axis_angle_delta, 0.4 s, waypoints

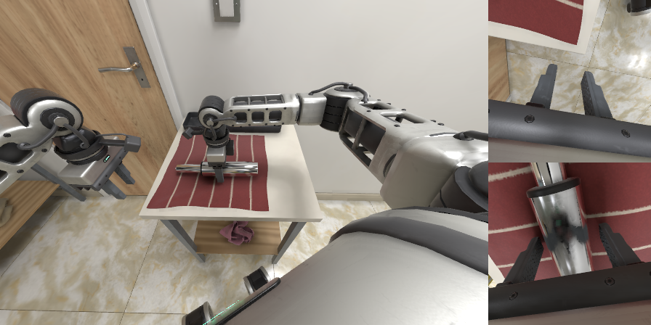R 450 -133 24, 0 0 -100, 88 -47 0, 74. L 448 122 97, 0 0 -100, -86 51 -1, 33. Base. Head -28 48. Camera 110 -37 440, 59 -31 -74, -47 -88 0

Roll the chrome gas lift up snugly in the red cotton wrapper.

right position: -0.2 -0.2 0.9; rotation: 0.61 0.71 -0.35 0.1; gripper: 7.4
left position: -0.1 -0.1 -0.3; rotation: -0.75 -0.23 -0.63 0.1
base: 0.0 0.0 0.0
